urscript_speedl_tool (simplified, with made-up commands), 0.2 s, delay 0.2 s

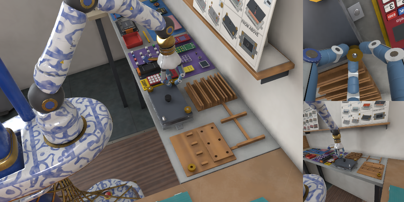R -50 794 955, -1 100 -1, 65 1 76, 18, tips 0 -16 145, 17 8 146, -14 7 146. Base. Camera 1695, -12 68 73, 99 17 0

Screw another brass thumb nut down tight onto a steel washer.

speedl(in_tool([0.000, 0.000, 0.000, 0.00, 0.00, 0.00]), a=5)
rq_move(245)
set_thumb([-0.005, -0.060, 0.025])
set_index([0.096, 0.034, 0.045])
set_middle([-0.070, 0.055, 0.040])
set_base([0.000, 0.000, 0.00])
